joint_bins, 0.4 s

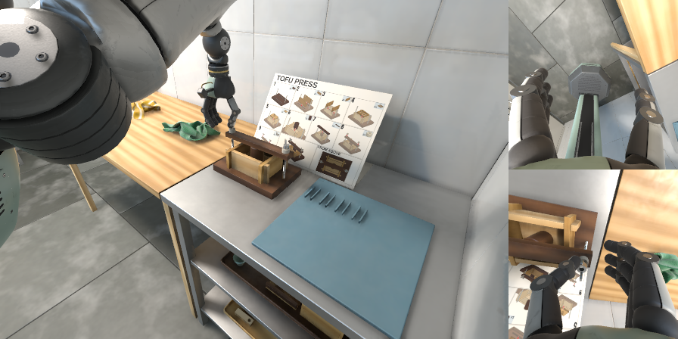R joints -51 136 32 85 -64 29 70, 573 -439 163, 0 -1 -100, 60 80 0, 36, tips 0 -28 146, 23 25 147, 0 25 147, -23 25 147. L joints 118 8 -109 99 -71 25 -90, 485 -13 189, 0 0 -100, 0 -100 0, 126, tips 0 76 145, 23 -74 147, 0 -74 147, -23 -74 147. Torso joints 717. Base. Camera -195 -368 483, 81 -19 -55, -22 -98 0

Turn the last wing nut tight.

118 142 130 110 133 138 123 80 128 127 127 128 128 128 128 128 128 128 128 128 128 128 128 128 128 128 128 255 128 128 128 128 128 128 128 128 128 128 128 128 128 128 128 128
